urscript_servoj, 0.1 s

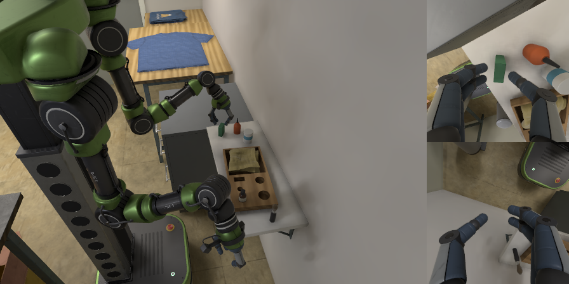R joints 21 -9 132 -26 -91 -145, 379 -388 122, 0 0 -100, -43 90 0, 35, tips 0 -27 145, 12 25 147, -12 25 147. L joints 19 0 115 29 -86 137, 486 302 76, 0 0 -100, 87 -49 0, 36, tips 0 27 145, 12 -26 146, -12 -27 147. Torso joints 608. Base. Camera 290 -752 904, 11 74 -67, 99 -17 -2
servoj([0.3683, -0.1581, 2.2966, -0.4589, -1.5893, -2.5280]) # right
rq_move(185) # right
set_thumb([0.000, -0.027, 0.145]) # right
set_index([0.012, 0.025, 0.147]) # right
set_middle([-0.012, 0.025, 0.147]) # right
servoj([0.3260, -0.0069, 1.9989, 0.5031, -1.4957, 2.3898]) # left
rq_move(182) # left
set_thumb([0.000, 0.027, 0.145]) # left
set_index([0.012, -0.026, 0.146]) # left
set_middle([-0.012, -0.027, 0.147]) # left
set_torso([0.608])
set_base([0.000, 0.000, 0.0000])

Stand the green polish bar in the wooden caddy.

rq_move(184) # right
set_index([0.012, 0.025, 0.146]) # right
set_middle([-0.012, 0.026, 0.147]) # right
servoj([0.3191, -0.0144, 1.9810, 0.5010, -1.4705, 2.3829]) # left
rq_move(193) # left
set_thumb([0.000, 0.025, 0.145]) # left
set_index([0.012, -0.024, 0.146]) # left
set_middle([-0.012, -0.024, 0.147]) # left
set_base([0.000, 0.000, -0.0002])
